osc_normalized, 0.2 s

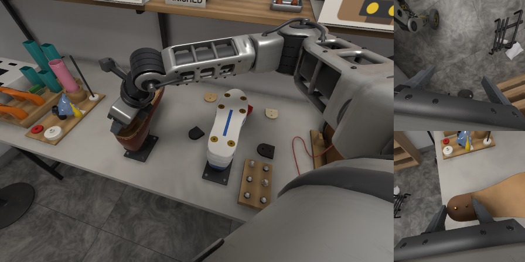R 491 -41 948, 42 37 -83, 66 -75 -1, 60. L 199 538 918, 0 0 -100, 0 100 0, 110. Base. Head -32 50. Camera 105 -40 1301, 54 -33 -77, -52 -85 0

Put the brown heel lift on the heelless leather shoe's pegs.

[0.000, 0.000, -0.072, 0.000, 0.000, 0.000, 0.09, 0.000, 0.000, 0.000, 0.000, 0.000, 0.000, -1.00, 0.000, 0.000, 0.000, 0.000, 0.000]
